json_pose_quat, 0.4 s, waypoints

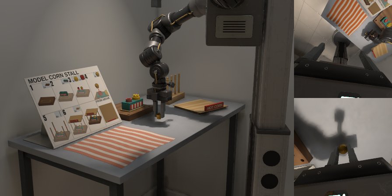R 334 -233 48, 0 0 -100, -91 42 0, 26. L 312 57 545, 0 0 -100, 0 -100 0, 110. Base. Camera 144 1375 519, 15 -96 -23, -99 -15 0
{"right": {"position": [0.334, -0.233, 0.048], "rotation": [0.001, -0.538, 0.843, 0.001], "gripper": 0.026}, "left": {"position": [0.312, 0.057, 0.545], "rotation": [0.000, 1.000, 0.000, 0.000], "gripper": 0.110}, "base": [0.000, 0.000, 0.000]}

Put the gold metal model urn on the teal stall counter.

{"right": {"position": [0.447, -0.314, 0.114], "rotation": [-0.002, -0.534, 0.845, -0.002], "gripper": 0.016}}
